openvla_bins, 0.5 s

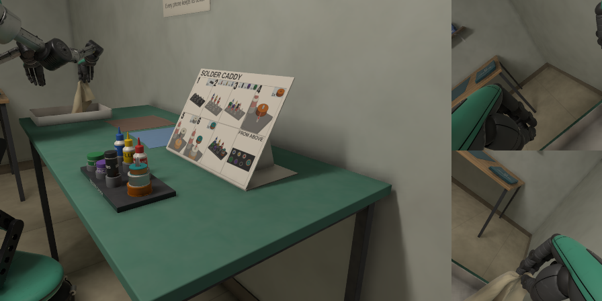R -731 -358 1651, -21 87 45, -61 -48 63, 0, tips 12 45 121, 23 53 126, 5 59 128, -13 47 121, -27 49 109. L -882 -325 1547, -3 84 55, 44 50 -74, 0, tips 14 -40 124, 22 -52 126, 4 -51 125, -13 -51 121, -27 -53 109. Base. Camera 334, 0 -95 -30

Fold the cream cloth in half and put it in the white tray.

128 121 126 128 128 128 0 128 128 128 128 128 128 128 128 128 128 128 128 128 128 128 128 121 126 128 128 128 0 128 127 127 127 131 127 129 129 128 128 128 128 128 128 128 128 128 128
